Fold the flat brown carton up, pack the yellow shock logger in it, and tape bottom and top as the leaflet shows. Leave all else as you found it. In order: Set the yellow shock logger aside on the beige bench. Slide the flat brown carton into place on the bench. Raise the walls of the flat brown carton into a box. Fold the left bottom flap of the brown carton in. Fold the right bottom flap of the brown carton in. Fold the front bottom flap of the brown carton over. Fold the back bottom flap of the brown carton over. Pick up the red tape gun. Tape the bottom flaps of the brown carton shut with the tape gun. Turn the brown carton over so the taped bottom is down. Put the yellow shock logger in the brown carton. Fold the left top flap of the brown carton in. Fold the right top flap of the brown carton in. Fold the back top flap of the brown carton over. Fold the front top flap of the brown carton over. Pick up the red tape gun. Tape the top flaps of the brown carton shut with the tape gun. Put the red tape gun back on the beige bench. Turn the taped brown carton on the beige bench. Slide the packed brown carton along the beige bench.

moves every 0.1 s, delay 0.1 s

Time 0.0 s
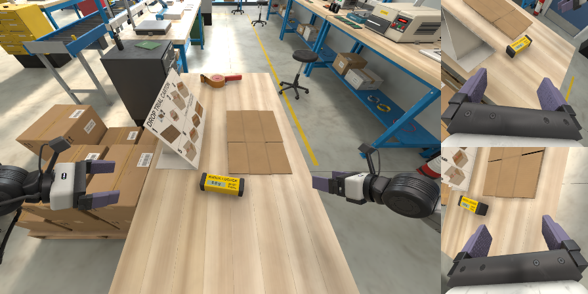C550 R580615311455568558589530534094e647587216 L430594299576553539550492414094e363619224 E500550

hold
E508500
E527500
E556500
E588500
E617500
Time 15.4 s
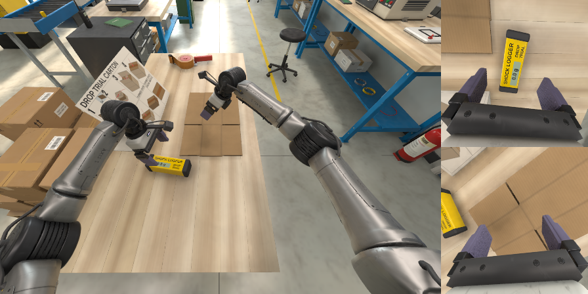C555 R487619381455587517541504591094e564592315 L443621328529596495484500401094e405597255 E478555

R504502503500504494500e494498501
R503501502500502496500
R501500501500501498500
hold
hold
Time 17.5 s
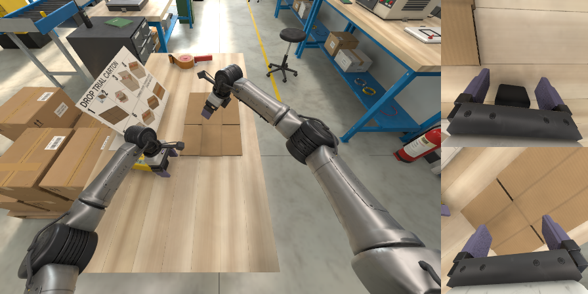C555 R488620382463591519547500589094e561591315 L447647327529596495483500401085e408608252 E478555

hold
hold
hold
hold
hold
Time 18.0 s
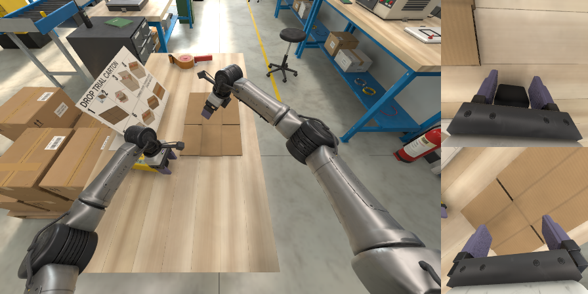C555 R488620382463591519547500589094e561591315 L447646327529596495483500401059e408608252 E478555

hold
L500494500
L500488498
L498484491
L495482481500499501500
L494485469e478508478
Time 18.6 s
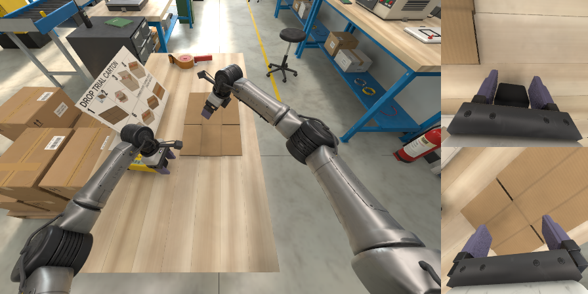C555 R488620382463591519547500589094e561591315 L446642324530595495484500401059e406607251 E478555

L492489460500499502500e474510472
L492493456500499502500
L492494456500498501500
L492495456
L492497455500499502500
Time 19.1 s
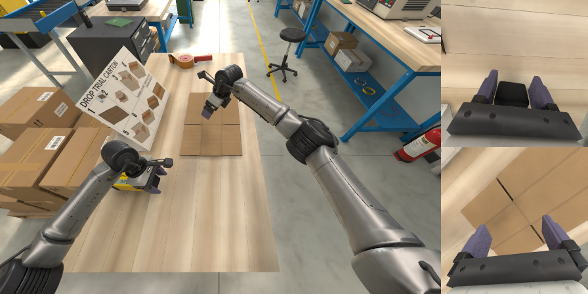C555 R488620382463591519547500589094e561591315 L443638302530595496487500401059e392612236 E478555

L492500455500499502500
L492501456500499501500
L492504456500498500500
L493508457
L495511466499499499500
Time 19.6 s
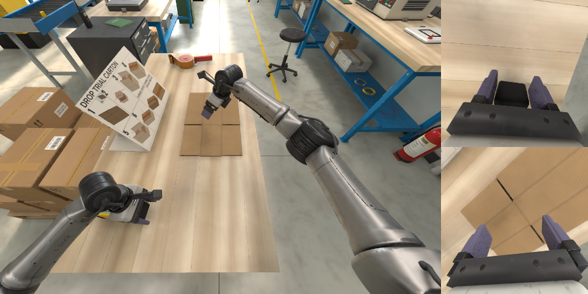C555 R488620382463591519547500589094e561591315 L439638281528596498490501401059e381614217 E478555

L497513477
L499512489500499498500
L500510496
L500508500
L500508500500499499535
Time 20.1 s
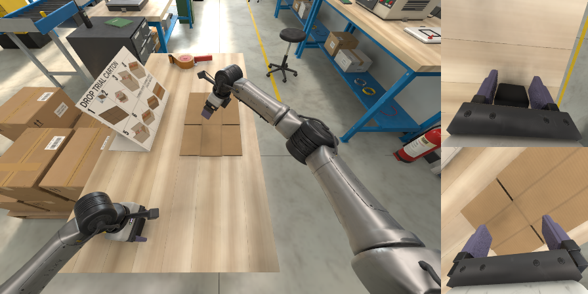C555 R488620382463591519547500589094e561591315 L437645270529596497490500400059e377616206 E478555

hold
L500501500
hold
hold
hold
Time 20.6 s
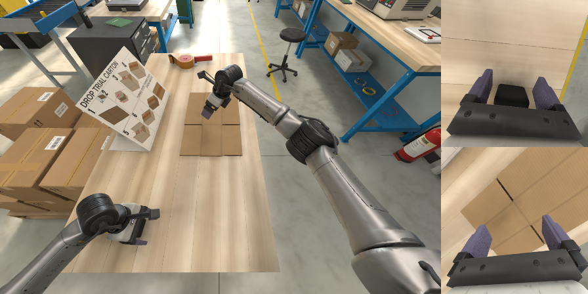C555 R488620382463591519547500589094e561591315 L437646270529596497491500400080e377617205 E478555

hold
hold
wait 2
L500488500
L500476500
L499470501
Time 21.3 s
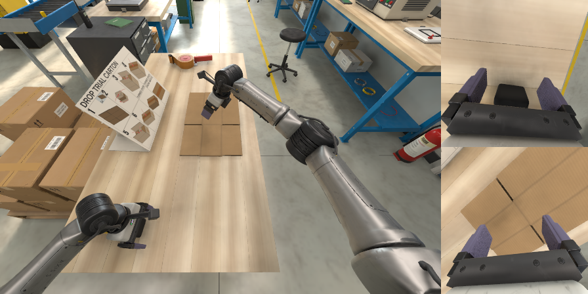C555 R488620382463591519547500589094e561591315 L437645270530596497491500400094e377616206 E478555

L499470500
L497467501500495499500
R500503500 L493463503500490498500
R500516500 L483456505501487498500e492484500
R499531499 L473451507501484497500
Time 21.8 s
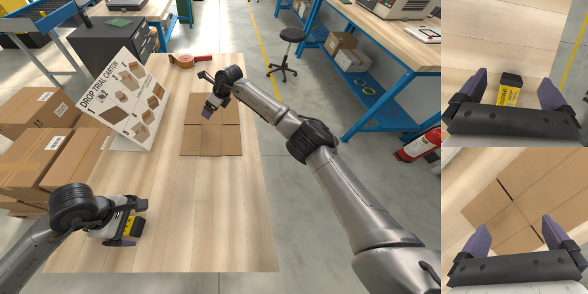C555 R488620382463591519547500589094e561591315 L436627270531595500499501400094e374609209 E478555

R499539499 L466451508501483496500
R499539499 L462454510501483495500
R500538499 L459457511501483495500
R500536500 L458460512501484495500e489474490
R500528500 L464468510500487496500e490473491
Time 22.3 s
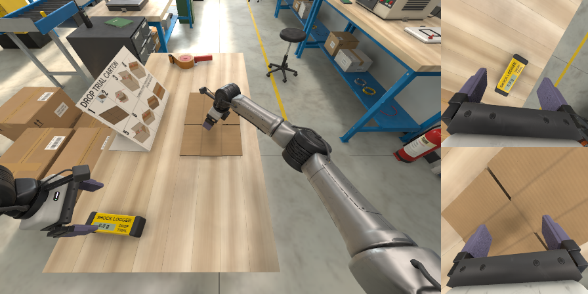C555 R488639382463591519547500589094e560599313 L417601275536593512529501404094e368597205 E478555

R500518500 L472477507500490497500e493481493
R500512500 L485488504
R501511500 L496497502500498499500
R501509500
hold
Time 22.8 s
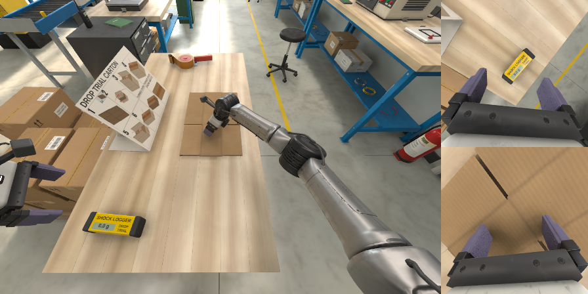C555 R488648382463591520547499589093e558603311 L405591279538591518544500410094e365589203 E478555

R501508499499500501500 L499500499
hold
hold
R501507494497503500500
R500506488497507499500
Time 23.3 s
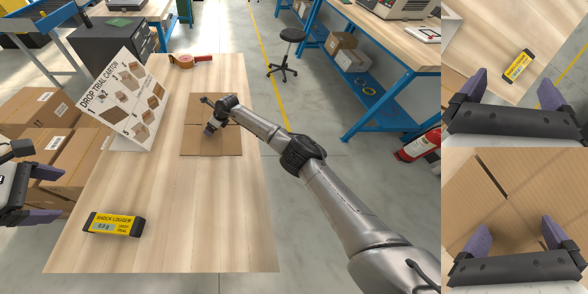C555 R488648382463590522547498588093e559603311 L405591279538591518544499410094e365589202 E478555

R500506479496511498500
R501506472496515498500
R500506471495516497500
R500506473495516497500
R499506473495516498500
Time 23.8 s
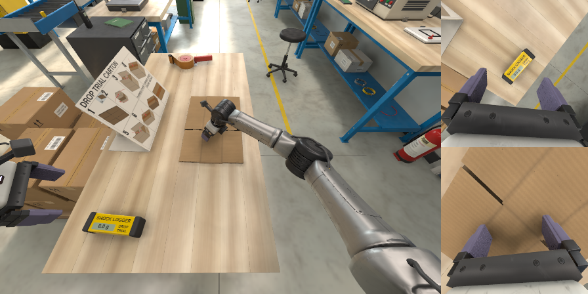C555 R488648373472593526564498576094e564606310 L405591279538591518544500410094e365589202 E478555

R499506473494517498500
R500506474494517498500
R500506475494517498500
R501506475494517499500
R501506475494517499500
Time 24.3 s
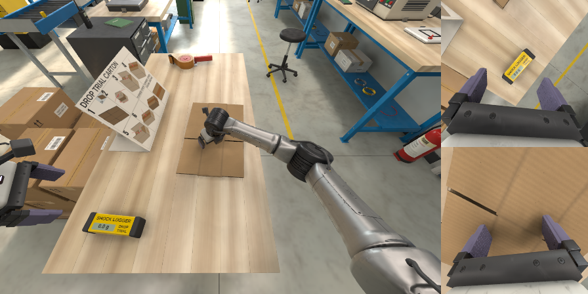C555 R487649361485595526584498554094e566608309 L405591279538591518544500410094e365589202 E478555

R501507475494517499500
R501507476494516499500
R501507476494516500500
R502507477494517500500e499513493
R502507477494517500500
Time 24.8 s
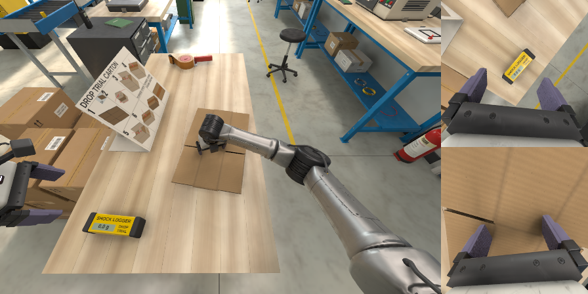C555 R488649350495598521596499527094e565611307 L405591279538591518544500410094e365589202 E478555

R502507477495517501500
R503507478495517501500
R504507478494517501500
R505507478494517501500
R505507478495518502500
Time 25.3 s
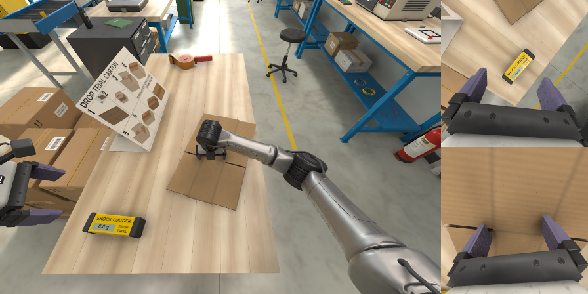C555 R489650340501599513600499497094e564616305 L405591279538591518544500410094e365589202 E478555

R505507479495518502500e508508495
R506507479495517502500e510502498
R507507479496517502500e513500499
R507507480496517502500e514500499
R506507483496514502500e511503498
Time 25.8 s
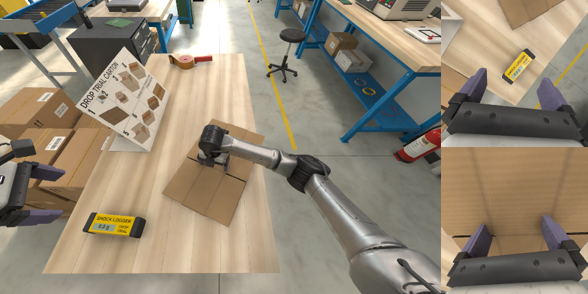C555 R492650330502600504595500468094e568618304 L405591279538591518544500410094e365589202 E478555

R505504487497510502500e509503497
R503490491499506501500e507490505
R501477495e506477512
R501478501e503481510
Re501492504
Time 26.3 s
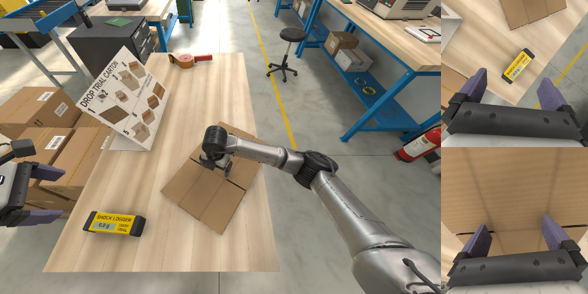C555 R493647325500600500589500454094e572613306 L405591279538591518544499410094e365589203 E478555

hold
hold
hold
R500499501
hold
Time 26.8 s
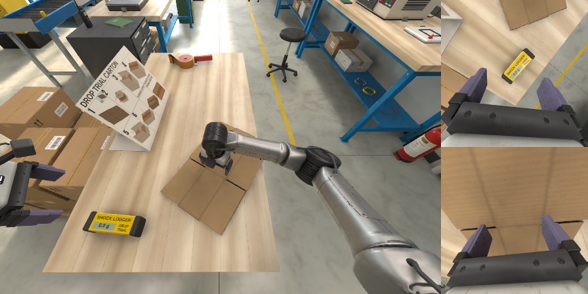C555 R494643325500600500588500453094e572611307 L405591279538591518544499410094e365589203 E478555

R499499500
hold
R500500501
hold
hold
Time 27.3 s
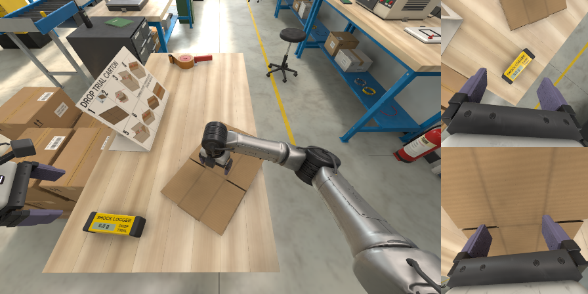C555 R493643325500600500588500453094e572611307 L405591279538591518544499410094e365589203 E478555

Le498494497
Le496486494
L500500500e494481490
Le494477490
Le495477491
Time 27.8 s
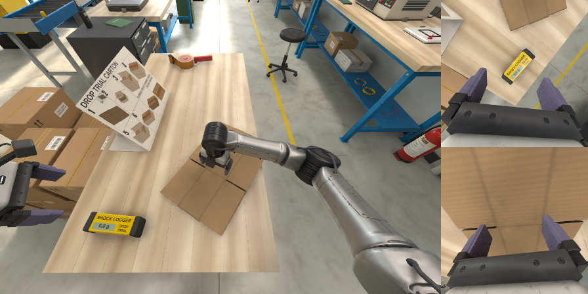C555 R493643325500600500588500453094e572611307 L405591279538591518544500410094e364584200 E478555

Le497480494
Le497480493
R500500500 Le497481492
Le498485494
hold
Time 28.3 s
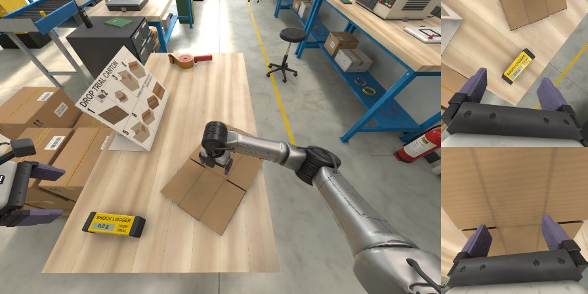C555 R493643325500600500588500453094e572611307 L405590279538591518544500410094e362572196 E478555

hold
hold
hold
R498496509501496501460 L517501500500498501460
R497492518503491502460 L536502500499496501460
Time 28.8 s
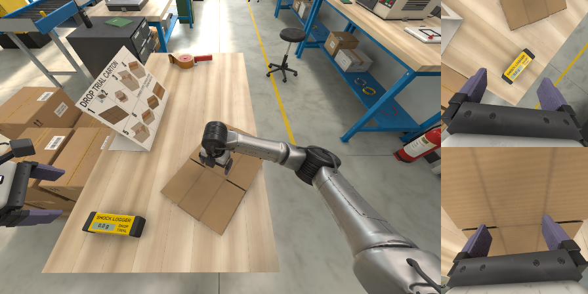C555 R493643326500600501589501454094e572611307 L406591279538591518544500410094e362570196 E478555

R497491524504489502460 L551507501499494502460
R496492526505488502460 L559513501499493502500
R495493529506486502460 L562516500498492501500
R494494533506485502460 L562517499498492501460e514501541
R493495536506484502460 L562519500499492501460
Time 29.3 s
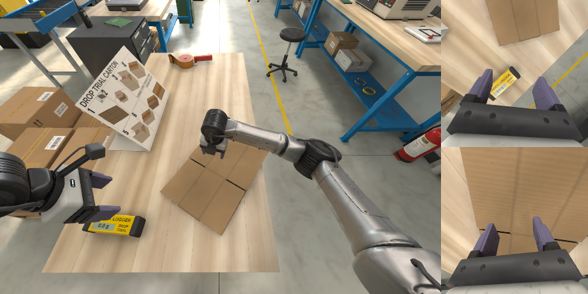C555 R491639338496600508596506473064e570605310 L432596279533592520554499416075e365571209 E478555

R493495536507484502460 L562520500499492501460
R494495535507484502460 L562520500499492501460
R495497535507485501463 L561522500499492501460
R494499536508485501500 L560524500499492501461
R493499536508485501500 L559525499499492501500
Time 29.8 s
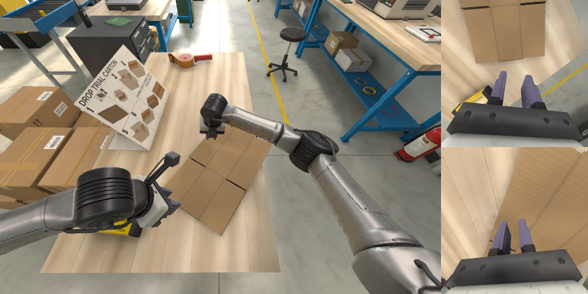C555 R488635357489598517599510504019e565599313 L466605279527594523566499425030e379573236 E478555

R494501535508485500500 L558526500499492501500
R494502535509484500500 L558528500499492501500
R494503535509485500500 L556531500499492501500
R494505534508486499500 L554534500500492501500
R494507529508487499500 L551538500500492501500
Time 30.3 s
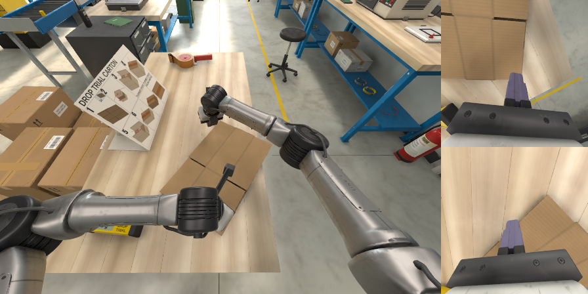C555 R484636379482594528593507536000e557595314 L500622278521595525578499437000e406582259 E478555

R495510523507488499500 L545542500500492501500
R497512517506490499500 L531540499500493501500e534524505
R497513512505492499500 L516535499500495500500e518518499
R498516506503496500500 L503528501e505514496
R499519501 L497523501e499513495
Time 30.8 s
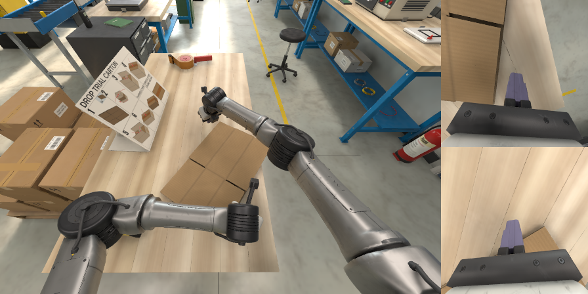C555 R483642389479592534585500553000e547594313 L518643278517595527584500446000e428597266 E478555

R501519499 L496519500
R501517499501500500500 L497517500
R501511499 L498510500
hold
hold
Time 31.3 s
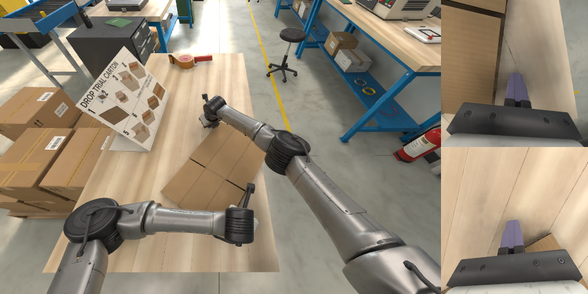C555 R483652389478591535584500554000e546599311 L517652278517595527585500447000e428602264 E478555

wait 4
R499501499
hold
hold
hold
R505499497 L495500504
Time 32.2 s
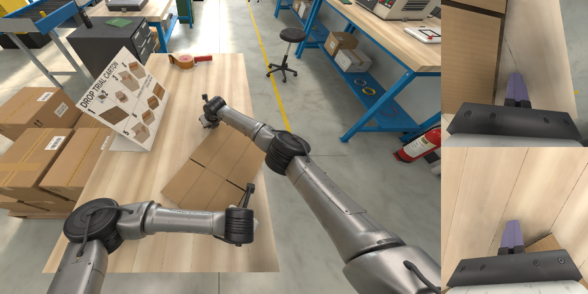C555 R483652388478591535584500554000e546599311 L517652278517595527585500447000e428602263 E478555

R511498495 L491500508
R516499497500501500500 L489499505500503500500
R518500501500502500500 L489499500500507500500
R524501502499503500500 L485500496500510500500
R531501501499504500500 L481500494500513500500
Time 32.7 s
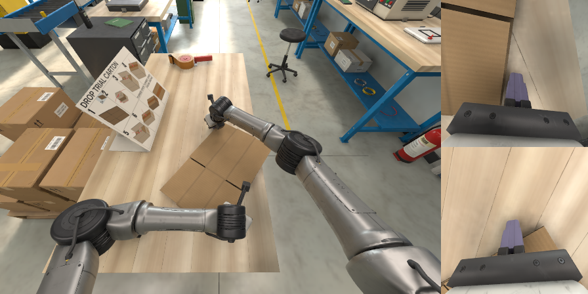C555 R489651387479591535585500552000e554600312 L513652280518595526582500443000e423601262 E478555

R536501500500505500500 L480500495500515500500
R536500500500504500500 L480500497500515500500
R535500498500504500500 L480500498499515500500
R535500496500505500500 L479500500500515500500
R535501494500505500500 L479500501500515500500
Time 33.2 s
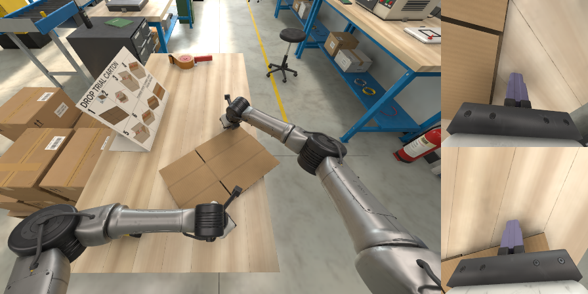C555 R509651387482591537590500544000e572601311 L501652278524595519562500421000e410596258 E478555

R535501492500504500500 L479500502500515500500
R534501490500504500500 L479500504500514500500
R533500489499504500500 L479500506500514501500
R532501488499504500500 L480500507500515501500e487484495
R531500487500505500500 L481500508499515500500
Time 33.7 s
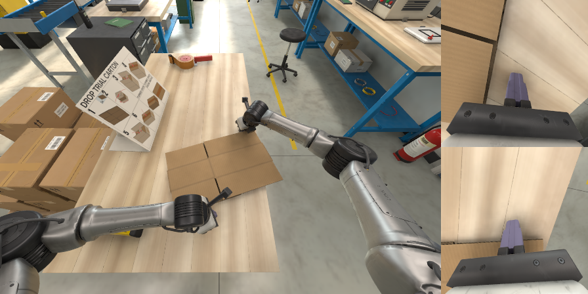C555 R527651382485591538593500537000e590601307 L489652280528595512538501407000e400590253 E478555

R530500486500505500500 L481500510499515500500
R529500485500504500500 L481500511500515500500
R529500484500504500500 L482500513500515500500
R527501483499504500500 L484500513500514500500
R522501485499504500500 L487500511500512500500
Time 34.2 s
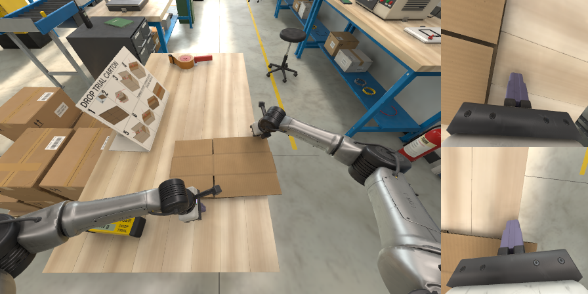C555 R542651374488591540595500530000e607600301 L480652285531595504513500401000e395584251 E478555

R515498489 L491497508500509500500
R507485499500501500500 L495485500
R502475507 L498475493
R500480507 L499481494
R500493503 L500493498
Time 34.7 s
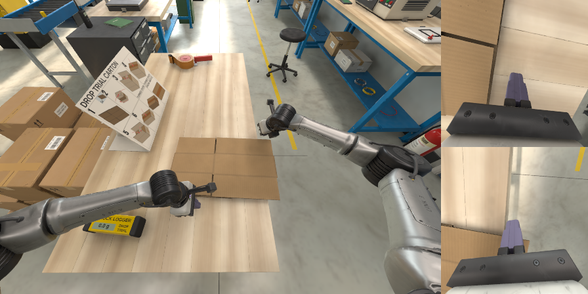C555 R549644372489591540597500526000e614597298 L476645286531595500500500400000e392580249 E478555

hold
hold
R511490498500500502540 L498487500500497500540
R523480494500500506540 L495474501501495500540
R529479487499501517540 L492466500501493499540e488476491
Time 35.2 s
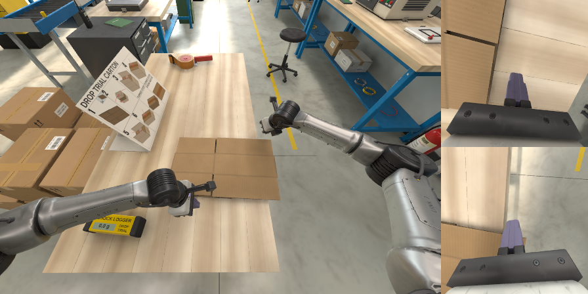C555 R552641371487591540597502526000e615595297 L475640286531595501503501400000e391578249 E478555

R527483481497501528540 L488464499500492498540
R525487475496500533540 L481462498500491498540
R522492471495499533540 L477463498501490498540
R518496471494499530535 L477467499501491499540
R514500473494499527500e522488472 L477473499500493499540
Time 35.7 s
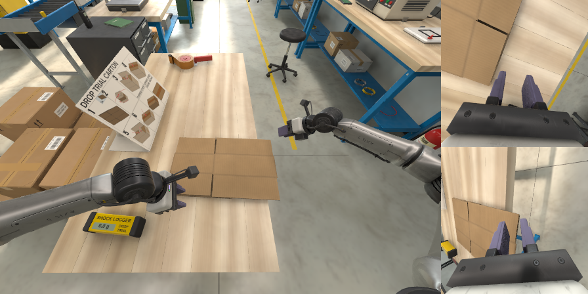C555 R565634359444575534583551524028e637586279 L466621286533594508519502402037e383567241 E478555

R512502474494499525500e516494477 L477476499500493498540
R510505474493498524500e512497481 L476477499500493498540
R508507473492497523500e508499486 L475479499500493499534
R506509473492496524500e505505489 L473480499501493499500
R504514470490495527500 L467477498501492498500
